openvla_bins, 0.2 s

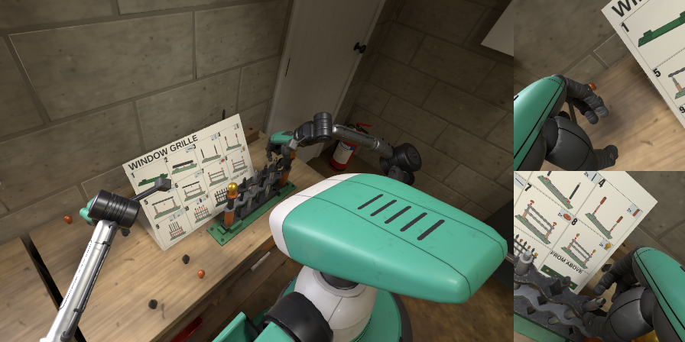R 59 -32 892, -17 70 69, -71 -57 41, 13, tips 15 26 124, 15 65 126, 7 44 69, -10 40 61, -21 38 58. L -330 129 652, -14 68 72, 70 58 -41, 35, tips 15 -22 124, 24 -72 125, 6 -72 125, -10 -40 66, -22 -39 59. Base. Camera 815, 15 -69 -71

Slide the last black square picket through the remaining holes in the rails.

128 128 128 128 128 128 33 128 128 128 128 128 128 128 129 129 128 128 129 128 128 128 128 128 128 128 128 128 93 128 128 128 128 128 128 128 128 128 128 128 128 128 128 128 128 128 128
